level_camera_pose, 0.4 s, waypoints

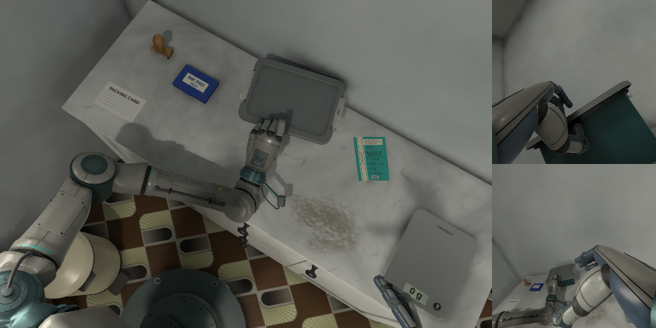R 160 603 -47, -59 54 59, 64 -13 76, 93, tips 15 -10 122, 21 103 119, 4 105 123, -13 105 119, -28 101 98. L 93 904 366, 41 36 84, -10 93 -34, 18, tips 17 -22 105, 17 -73 106, 6 -36 86, -9 -31 79, -18 -32 70. Camera 1010, 0 96 28, 100 0 0
R540651238441554559564487576093t500500500i500500500m500500500r500500500l500500500 L523726341541536584490593466018t500500500i500500500m500500500r500500500l500500500

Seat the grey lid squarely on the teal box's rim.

L524727343540544580487589457018l500500501
